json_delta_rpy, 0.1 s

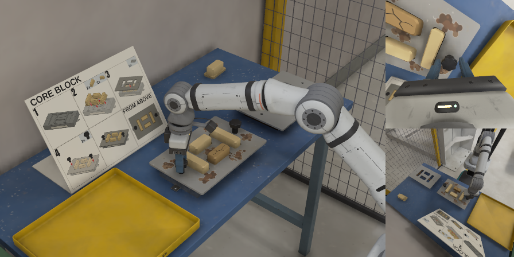R 705 143 87, 0 0 -100, -48 88 0, 46. Base. Camera -79 1100 1124, 49 -64 -59, -79 -61 -1

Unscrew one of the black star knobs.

{"arm": {"position": {"x": 0.0, "y": 0.3, "z": 0.1}, "rotation": {"roll": 0.1, "pitch": 0.0, "yaw": -12.8}}}
